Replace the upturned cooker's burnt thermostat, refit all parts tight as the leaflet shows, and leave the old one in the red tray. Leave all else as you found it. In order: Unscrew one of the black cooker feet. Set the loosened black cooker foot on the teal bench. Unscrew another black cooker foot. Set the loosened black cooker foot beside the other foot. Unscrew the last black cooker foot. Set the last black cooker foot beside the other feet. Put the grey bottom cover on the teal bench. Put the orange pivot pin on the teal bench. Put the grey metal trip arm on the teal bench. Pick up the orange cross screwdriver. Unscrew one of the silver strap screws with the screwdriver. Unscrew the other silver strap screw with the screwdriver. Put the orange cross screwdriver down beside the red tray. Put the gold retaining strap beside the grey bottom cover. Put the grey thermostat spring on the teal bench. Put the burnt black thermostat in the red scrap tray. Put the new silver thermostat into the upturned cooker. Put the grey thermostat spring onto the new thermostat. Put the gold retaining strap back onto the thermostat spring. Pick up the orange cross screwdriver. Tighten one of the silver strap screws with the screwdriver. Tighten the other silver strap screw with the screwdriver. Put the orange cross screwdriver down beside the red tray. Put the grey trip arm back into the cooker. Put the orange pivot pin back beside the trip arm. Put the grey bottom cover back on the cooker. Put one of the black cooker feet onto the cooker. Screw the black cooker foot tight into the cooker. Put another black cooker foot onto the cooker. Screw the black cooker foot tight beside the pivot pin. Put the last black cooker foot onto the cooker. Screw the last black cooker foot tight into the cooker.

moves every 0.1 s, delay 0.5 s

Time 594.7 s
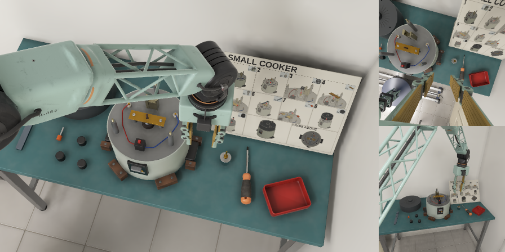C564 R512776371498600500599502490056e426630316

R532547491
R526551492
R521553494
R515556495
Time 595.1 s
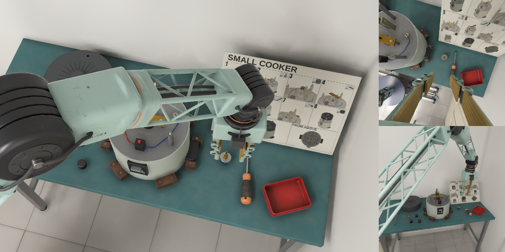C564 R531789365498600500600502492056e441644316

R511555497
R506548498
R503538500
R501521500
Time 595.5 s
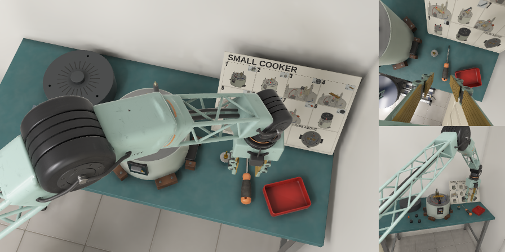C564 R544809362498600500600502492056e453661316

hold
hold
hold
R498505501
